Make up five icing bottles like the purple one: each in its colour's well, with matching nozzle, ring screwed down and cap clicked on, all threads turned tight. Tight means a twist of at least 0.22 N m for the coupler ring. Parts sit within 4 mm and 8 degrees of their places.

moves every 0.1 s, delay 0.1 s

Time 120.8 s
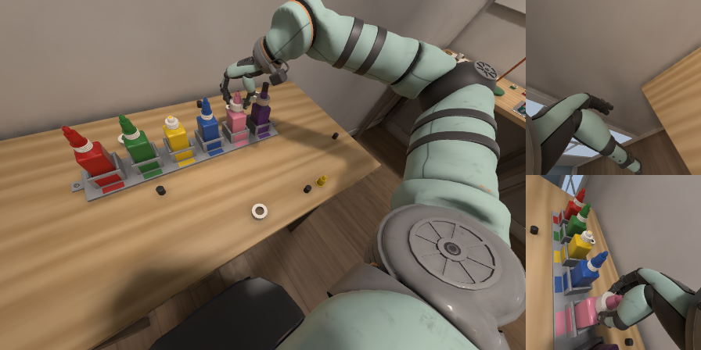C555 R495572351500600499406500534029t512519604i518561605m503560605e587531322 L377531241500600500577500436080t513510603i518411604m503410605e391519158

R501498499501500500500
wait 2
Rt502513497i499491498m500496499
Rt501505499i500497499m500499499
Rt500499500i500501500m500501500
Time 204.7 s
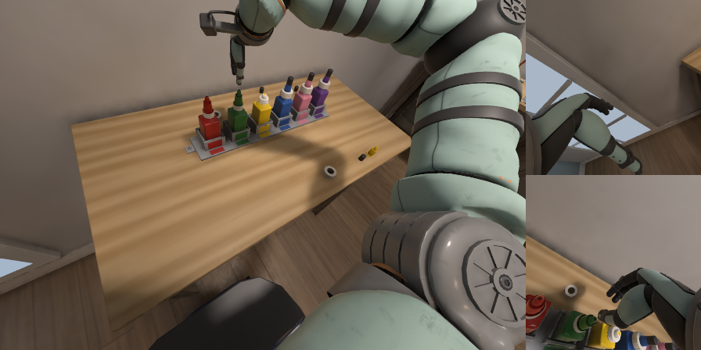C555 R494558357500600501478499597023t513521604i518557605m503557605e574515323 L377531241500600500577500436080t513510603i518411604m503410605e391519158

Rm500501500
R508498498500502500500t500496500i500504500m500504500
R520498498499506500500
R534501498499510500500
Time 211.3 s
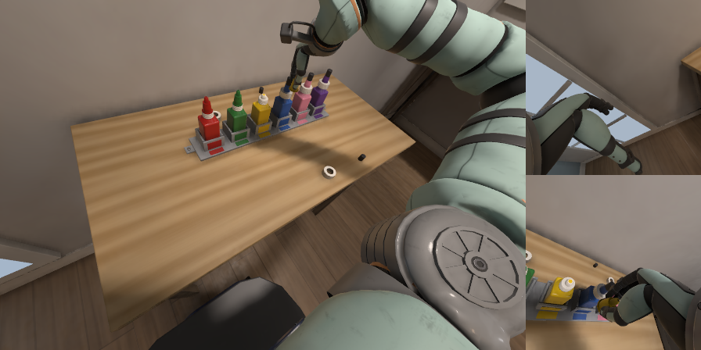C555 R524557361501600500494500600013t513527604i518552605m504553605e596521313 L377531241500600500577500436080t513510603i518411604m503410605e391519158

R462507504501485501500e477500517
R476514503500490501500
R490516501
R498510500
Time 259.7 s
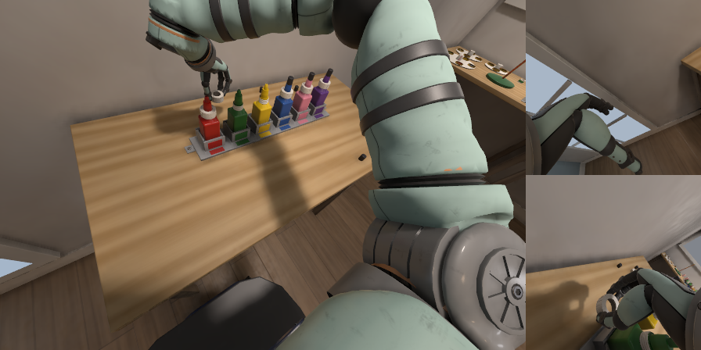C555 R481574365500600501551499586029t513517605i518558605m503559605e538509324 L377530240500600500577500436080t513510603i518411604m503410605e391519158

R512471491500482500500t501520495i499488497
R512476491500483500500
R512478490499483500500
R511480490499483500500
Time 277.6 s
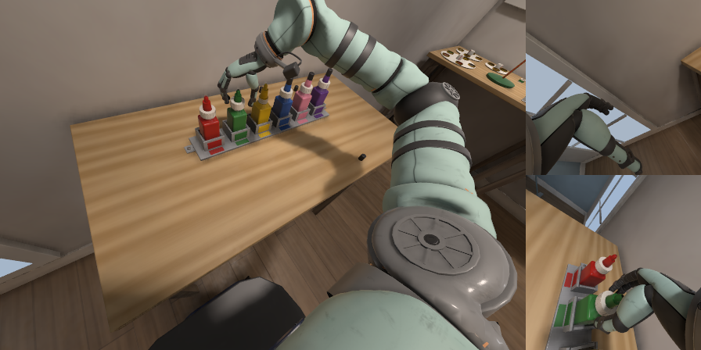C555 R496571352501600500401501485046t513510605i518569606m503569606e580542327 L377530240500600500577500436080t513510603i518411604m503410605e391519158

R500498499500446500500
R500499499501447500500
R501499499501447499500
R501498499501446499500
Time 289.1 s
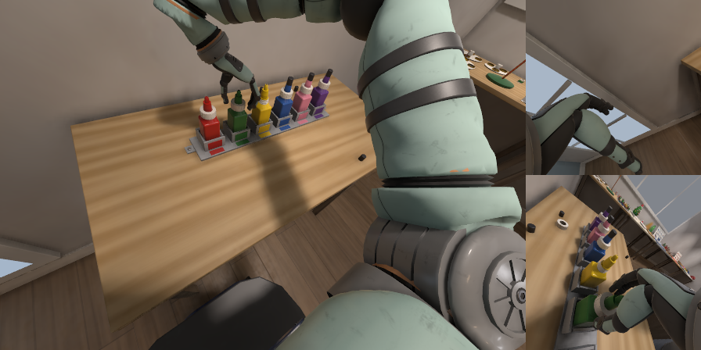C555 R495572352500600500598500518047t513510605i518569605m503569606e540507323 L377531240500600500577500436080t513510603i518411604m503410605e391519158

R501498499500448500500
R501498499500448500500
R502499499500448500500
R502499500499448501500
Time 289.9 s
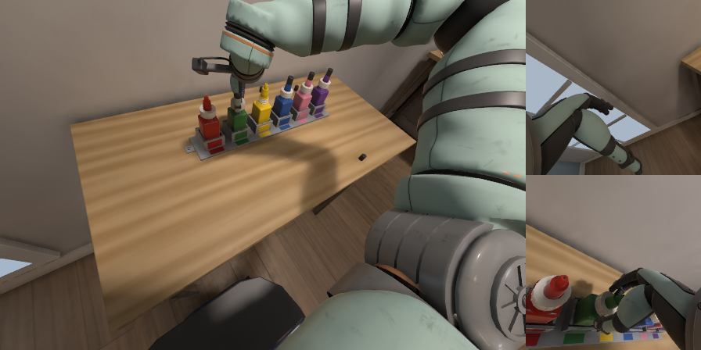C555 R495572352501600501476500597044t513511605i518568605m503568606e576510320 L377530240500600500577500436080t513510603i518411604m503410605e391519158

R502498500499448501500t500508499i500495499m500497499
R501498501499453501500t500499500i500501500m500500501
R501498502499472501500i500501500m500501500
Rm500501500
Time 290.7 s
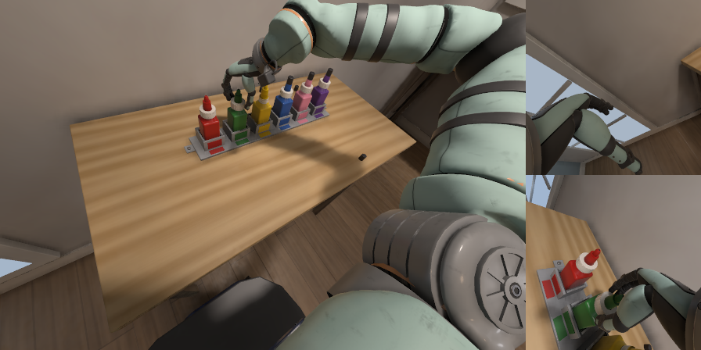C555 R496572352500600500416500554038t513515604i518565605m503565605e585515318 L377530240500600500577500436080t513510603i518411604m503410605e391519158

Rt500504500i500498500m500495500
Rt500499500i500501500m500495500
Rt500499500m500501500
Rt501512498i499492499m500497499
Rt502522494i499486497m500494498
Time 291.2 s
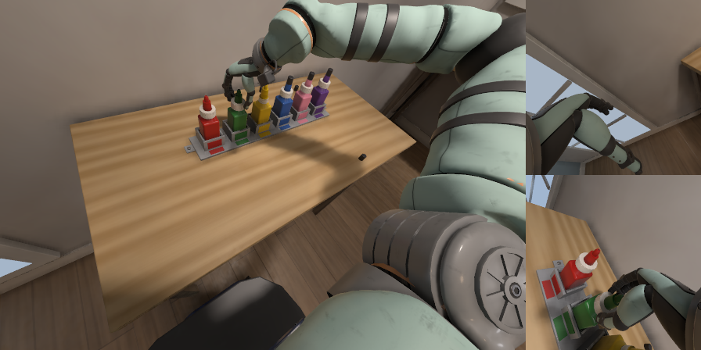C555 R496572352500600500416500555033t513516604i518563605m503561605e585515318 L377530240500600500577500436080t513510603i518411604m503410605e391519158

R501499499500504500500t501514497i500491499m500495499
R501499499500522500500t501515496i500489498m500495498
R500499498500539500500t501518495i499487497m501493498
R500499499501547500500t502521494i499485496m501492498e474487507
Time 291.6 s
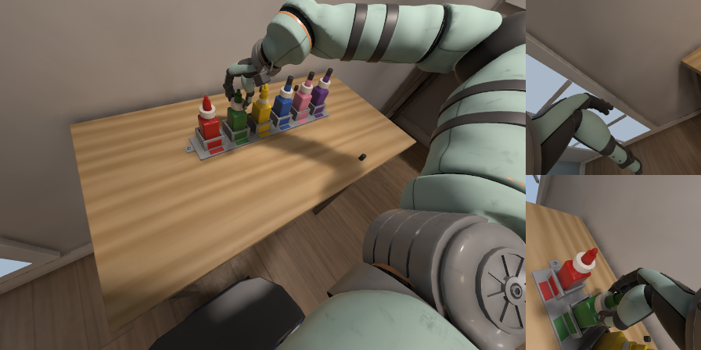C555 R496572352501600499431501572029t513520604i518561605m503560605e582513319 L377530240500600500577500436080t513510603i518411604m503410605e390519158

R500499500501548500500t503524492i499483495m501491497
R500499499501548500500t503527490i499481494m500490497
R500499499501549500500t504529489i499481494
R500499500500548500500
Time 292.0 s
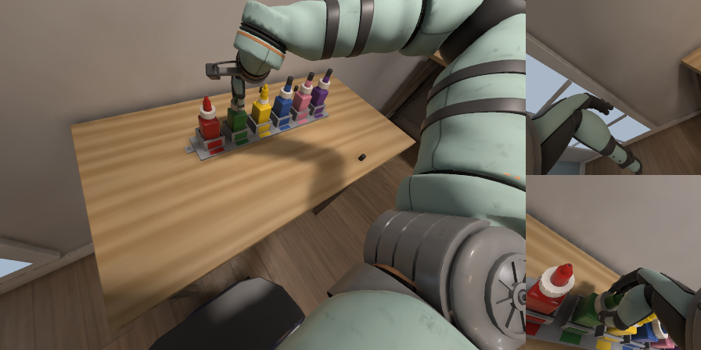C555 R495572352500600500496500600028t512520604i518561605m503560605e567508322 L377530240500600500577500436080t513510603i518411604m503410605e391519158

R501499500500545499500
R501499499500534499500
R501499498501523500500
R502498499501518500500
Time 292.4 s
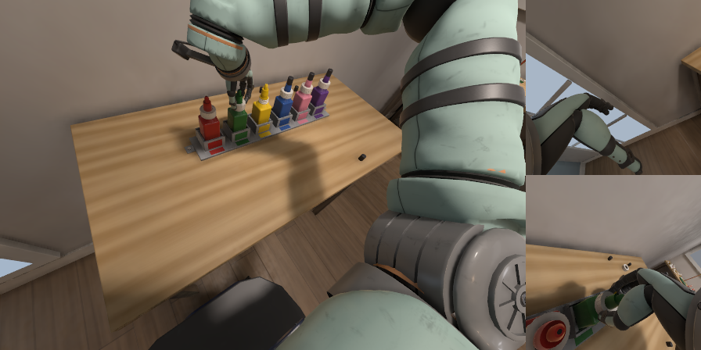C555 R495572352500600500552500585028t511520604i518561605m503560605e554506323 L377531240500600500577500436080t513510603i518411604m503410605e391519158

R503498499500517499500
R502498498500517500500
R502498498500517500500
R502499499500517500500t510528489m501489496
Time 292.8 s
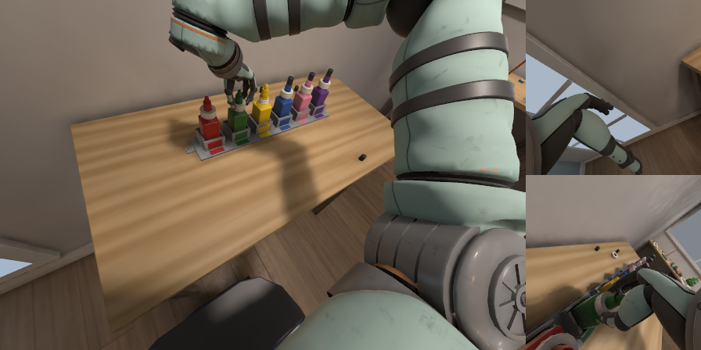C555 R495572352500600500572500569027t507521604i519560605m503560605e548505323 L377530240500600500577500436080t513510603i518411604m503410605e391519158

R502499499500517500500
R502498498500518500500t513528489i497481494
R502498498500516500500
R503499498500510500500t514528489
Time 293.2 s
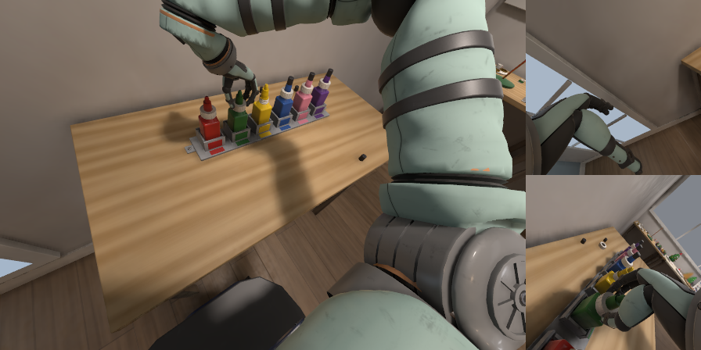C555 R495572352500600500587500549027t507521603i520559605m504561605e544506323 L377530240500600500577500436080t513510603i518411604m503410605e391519157

R503499498
Rt515529489
hold
Rt512521494i498488497m500491498
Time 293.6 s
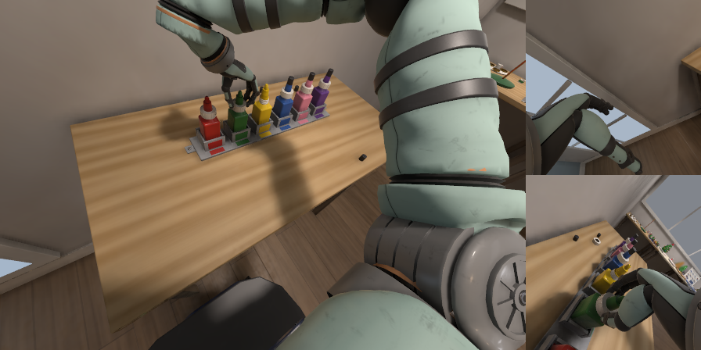C555 R496572352500600501590499544027t508520604i520559605m504561605e543506323 L377530240500600500577500436080t513510603i518411604m503410605e391519157

Rt503506499i499496499m500497499
Rt499500500i500501500m500501500
Rt499499500i499502500m500501500
Rt501499500i499502500m500502500
Rt501498500i500502500m500503500
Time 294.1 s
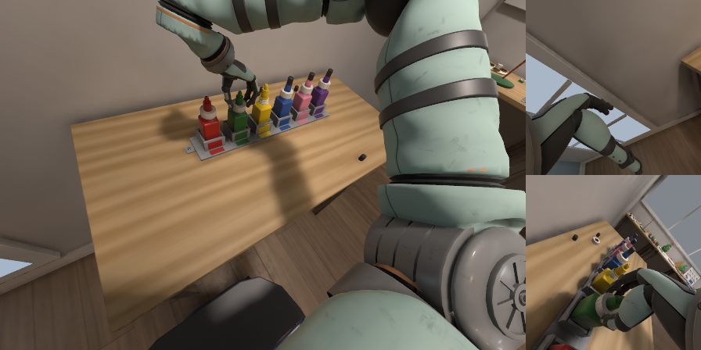C555 R496572352500600501590500544031t506518604i520561605m504562605e543506323 L377530240500600500577500436080t513510603i518411604m503410605e391519158

Rt502493500i500506500m500506500
Rt504489500i499510500m500508500
Rt504493500i498507500m500505500
Rt504497500i498502500m500501500
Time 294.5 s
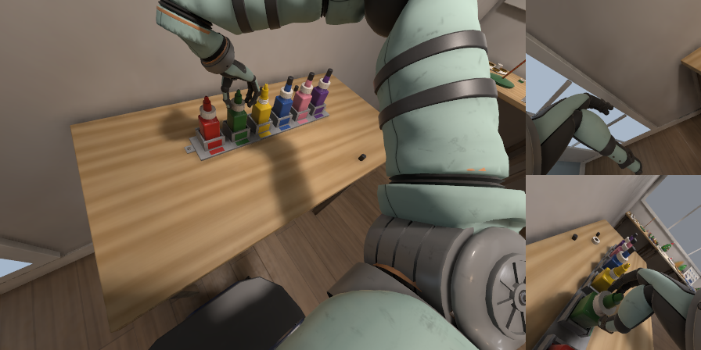C555 R496572352500600500590500543046t509510604i519569605m504569605e543506323 L377530240500600500577500436080t513510603i518411604m503410605e391519158

hold
hold
R502487500
R503474502
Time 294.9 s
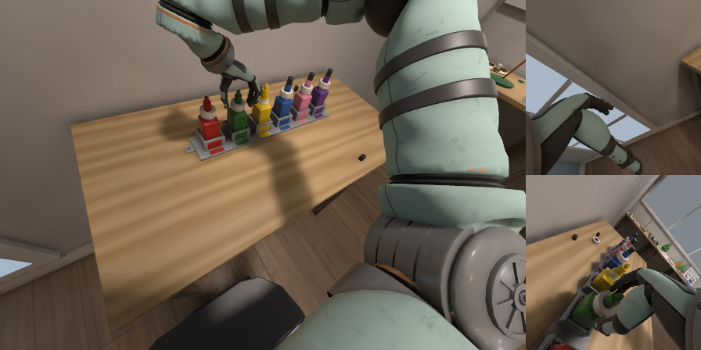C555 R496570352500600500590500543048t512509604i518569605m504569605e543505322 L377530240500600500577500436080t513510603i518411604m503410605e391519158

R507464507
R512461514
R518470523
R524485532500499500500
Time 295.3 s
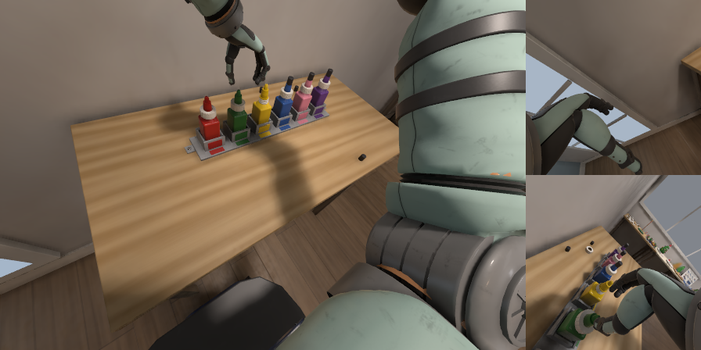C555 R500556358500600500590500543047t512509604i518569605m504569605e547498319 L377530240500600500577500436080t513510603i518411604m503410605e391519158

R528501537
R529512539
R529519538
R529522537501499500500
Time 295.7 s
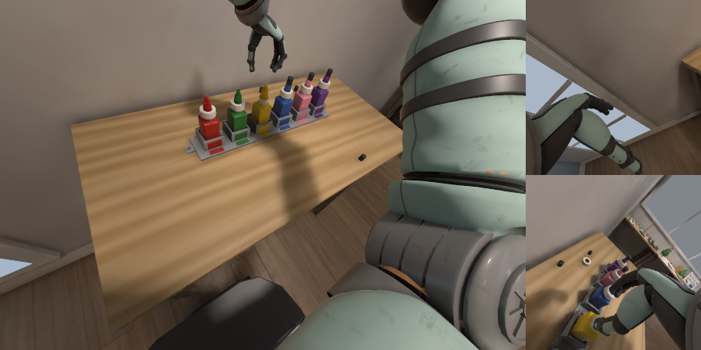C555 R512560375500600499590500544047t512509604i518569605m504569605e552503321 L377530240500600500577500436080t513510603i518411604m503410605e391519158

R528523536
R527524536
R527524537501499500500
R527524537
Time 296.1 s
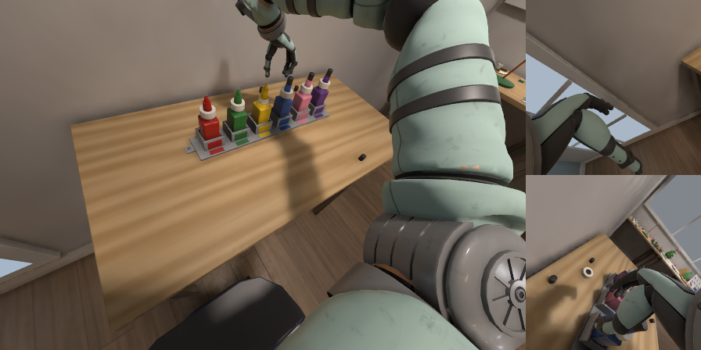C555 R522569389500600499589500545047t512509604i518569605m504569605e553510325 L377530240500600500577500436080t513510603i518411604m503410605e391519158

R527525536
R526526535501499500500
R525527532
R522527529
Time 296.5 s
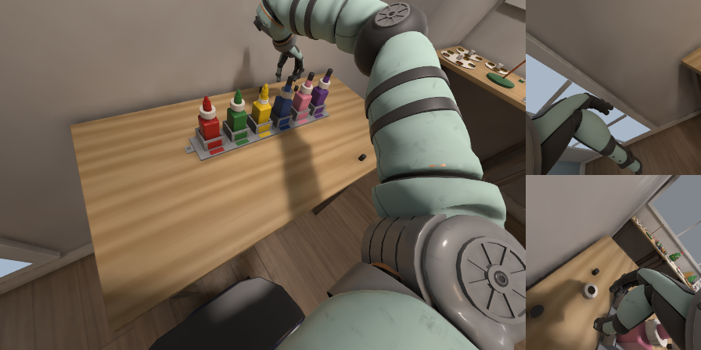C555 R534580405500600499589500546047t512509604i518569605m504569605e551522329 L377530240500600500577500436080t513510603i518411604m503410605e391519158

R516524521
R509519511
R504510503501499500500
R502502499
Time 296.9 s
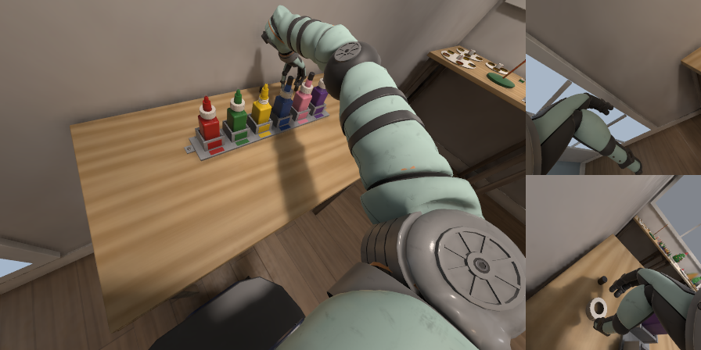C555 R540590414500600499589500547047t512509604i518569605m504569605e545536332 L377530240500600500577500436080t513510603i518411604m503410605e391519157

hold
hold
hold
hold
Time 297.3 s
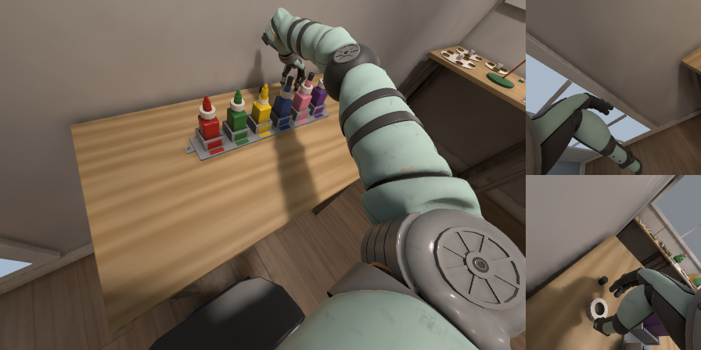C555 R540590414500600500588500547047t512509604i518569605m504569605e545536332 L377530240500600500577500436080t513510603i518411604m503410605e391519158

R500499497
hold
hold
hold
R501506498500500501500
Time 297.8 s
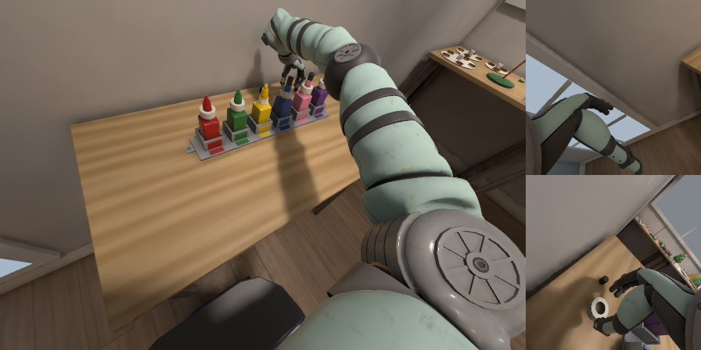C555 R540591414500600500588500547047t512509604i518569605m504569605e545536332 L377530240500600500577500436080t513510603i518411604m503410605e391519158

R501514497t500504500i500497500m500497500
R501515497t500510500i500491500m500492500
R501512498t500513500i500488500m500488500
R501507498t500502500i500499500m500499500
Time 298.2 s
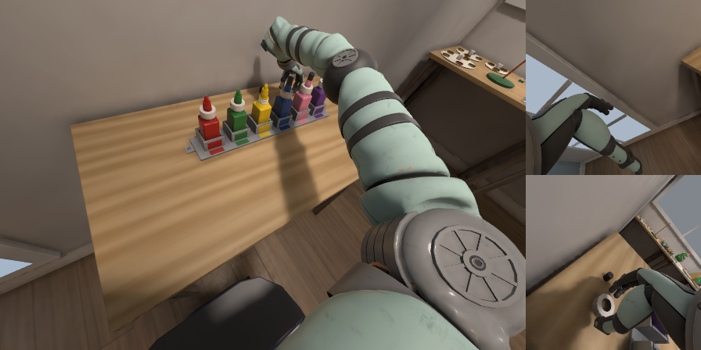C555 R540596414499600500588501547037t512514604i518564605m504564605e545539332 L377530240500600500577500436080t513510603i518411604m503410605e391519157

Rt501507499i500497499m500499499
Rt501514497i499493498m500497498
Rt502519495i499488497m500493498
Rt501516496
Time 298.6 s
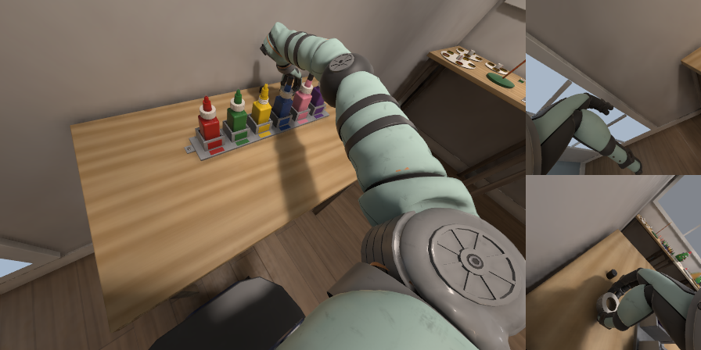C555 R540598414499600500588501547029t513519604i518561605m504562605e545540332 L377530240500600500577500436080t513510603i518411604m503410605e391519158

Rt501516496m500493498
Ri500489498
hold
hold
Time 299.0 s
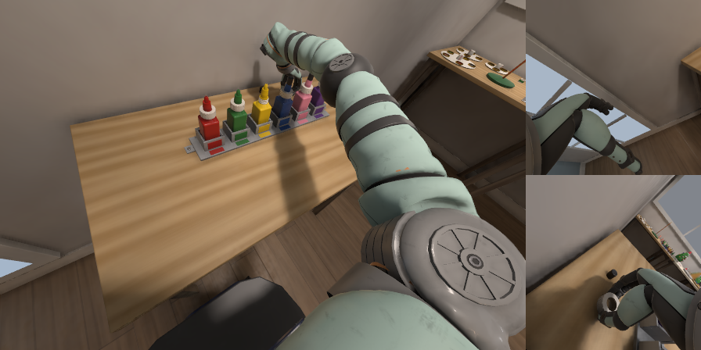C555 R540598414499600500588501547028t513520604i517560605m503561605e545540332 L377530240500600500577500436080t513510603i518411604m503410605e391519158

hold
hold
R501498497
hold
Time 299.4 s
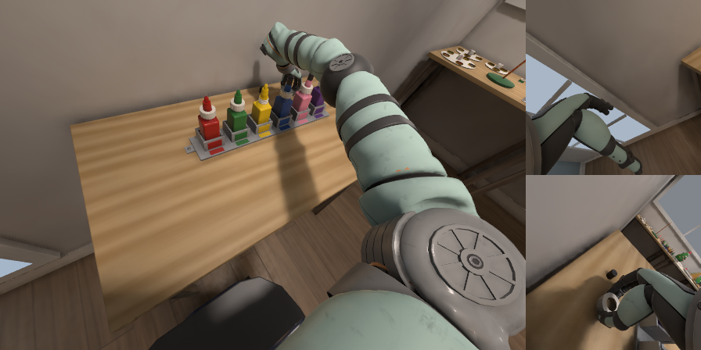C555 R540598413499600500588501547028t513520604i518560605m503561605e545539332 L377530240500600500577500436080t513510603i518411604m503410605e391519157

R502498498
hold
R501498498
R500491497
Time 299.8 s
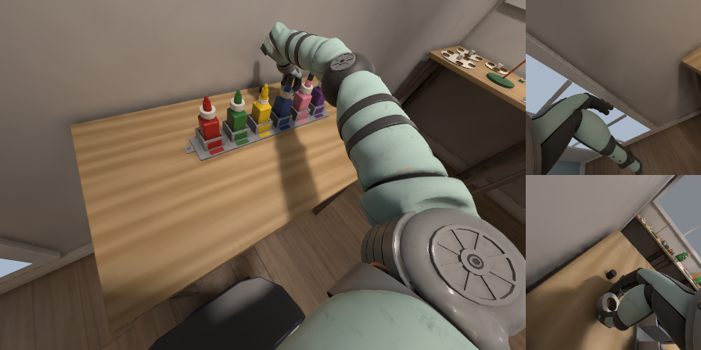C555 R540598413499600500588501547028t513520604i518560605m503561605e546539332 L377530240500600500577500436080t513510603i518411604m503410605e391519157

R499480495500498500500
R497469489500493499500
R493461482500487500500
R490461478500483500500
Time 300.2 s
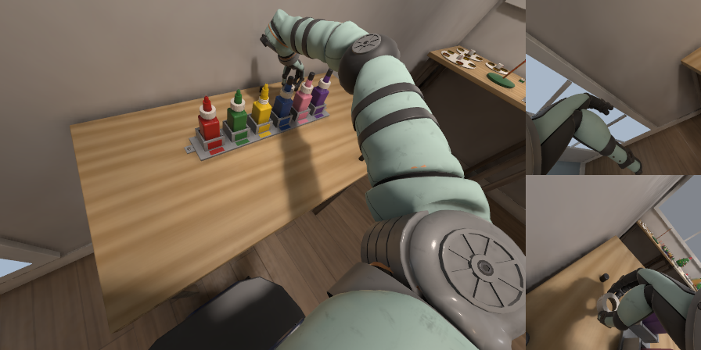C555 R538586409500600500583500556028t513520604i518560605m503561605e554527330 L377530240500600500577500436080t513510603i518411604m503410605e391519157

R489466476500482500500
R488472476500482500500
R488475477499481500500
R488477477499481500500
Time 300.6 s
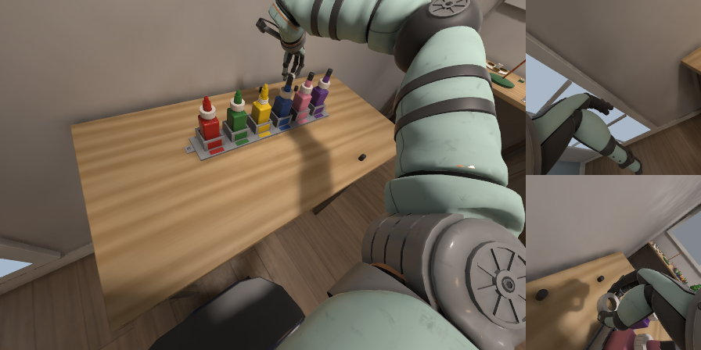C555 R533575401500600501567499574028t513520604i518560605m503561605e564517327 L377530240500600500577500436080t513510603i518411604m503410605e391519158

R488479476499481501500
R489480476499481500500
R489481477499481500500
R488482477500481500500
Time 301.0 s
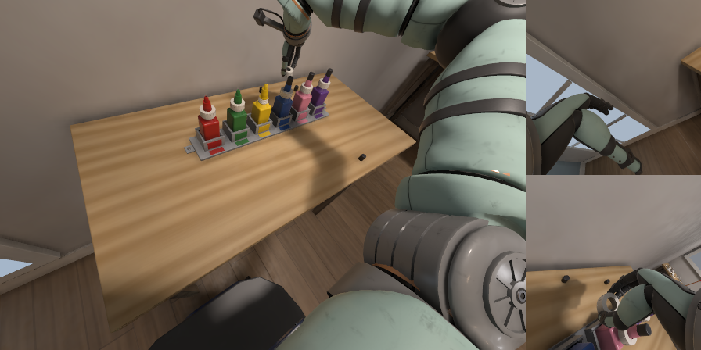C555 R527565390500600500539500592028t513519604i518560605m503561605e576511320 L377530240500600500577500436080t513510603i518411604m503410605e391519158

R488482477500481500500
R488482477499482500500
R488483477499482500500
R489484477499481501500
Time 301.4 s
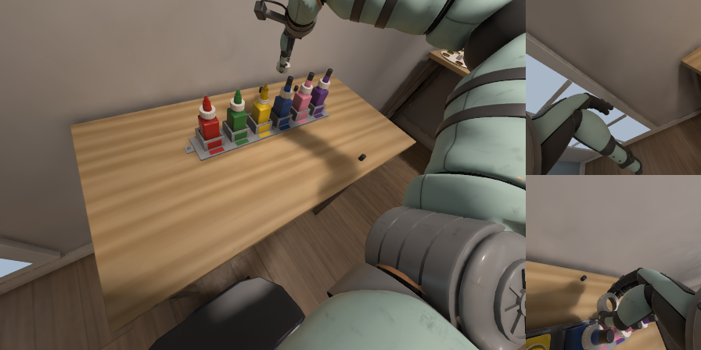C555 R521558380501600501511499599028t513519604i518560605m503561605e583510316 L377530240500600500577500436080t513510603i518411604m503410605e391519158

R489485477499481501500
R488487477500481500500
R488489477500482500500
R489493478499482500500
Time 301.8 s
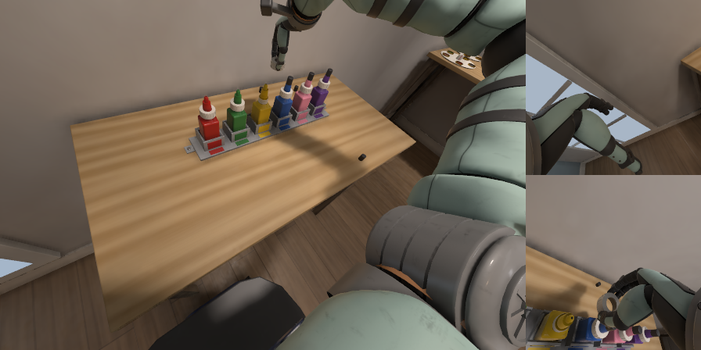C555 R516553370500600501482499598028t513519604i518560605m503561605e588510314 L377530240500600500577500436080t513510603i518411604m503410605e390519158

R490499479499483500500
R492506483500487500500
R495512489500492501500
R498512494499495501500
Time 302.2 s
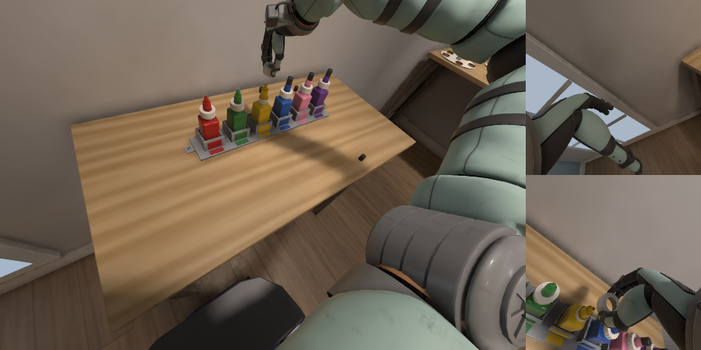C555 R512555363500600501463499593028t513520604i518560605m503561605e591512313 L377530240500600500577500436080t513510603i518411604m503410605e390519158

hold
R501500499500500500500
hold
hold
hold
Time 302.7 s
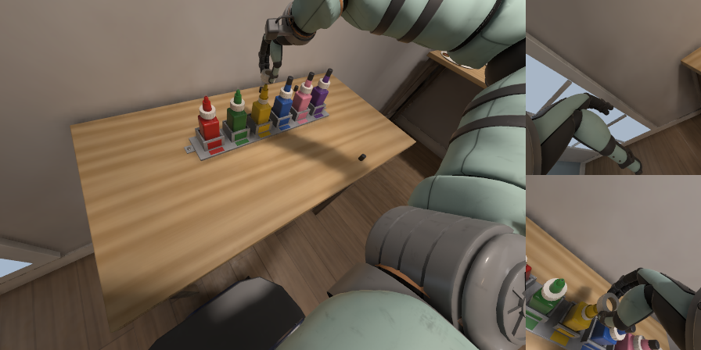C555 R512557362500600500462500592028t513520604i518560605m503561605e591512313 L377530240500600500577500436080t513510603i518411604m503410605e391519158

hold
R500499501
hold
Rt500517495m500494499
R501498499
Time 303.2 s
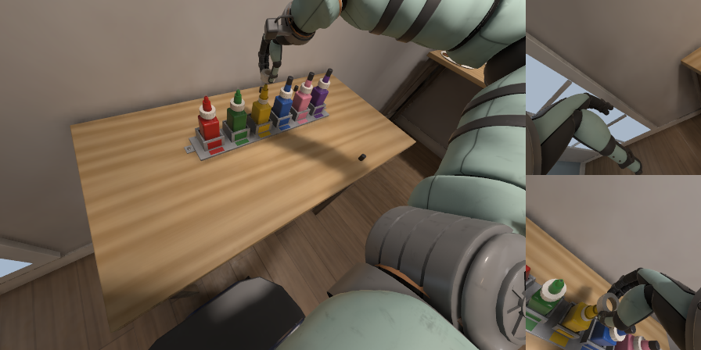C555 R511557363500600500462500592028t512520604i518560605m503561605e591512313 L377530240500600500577500436080t513510603i518411604m503410605e391519158

hold
R501499499
R500505499
R500511499
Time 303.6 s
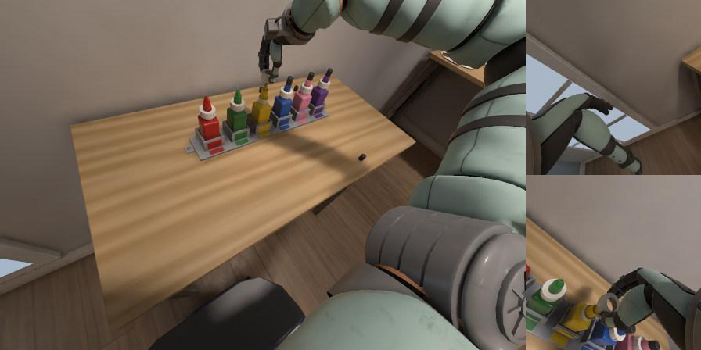C555 R511558363500600500462500592028t511520604i518560605m503562605e591512313 L377530240500600500577500436080t513510603i518411604m503410605e390519158

R500514499
R500514499
R501514499t502516496i499489497
R501513499
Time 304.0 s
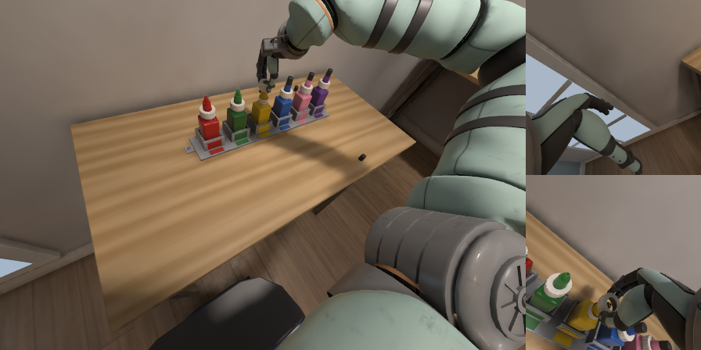C555 R511564363500600500462500592028t511520604i518560605m503562605e590514314 L377530240500600500577500436080t513510603i518411604m503410605e391519158

R501513499
R501511499
R501506499
hold
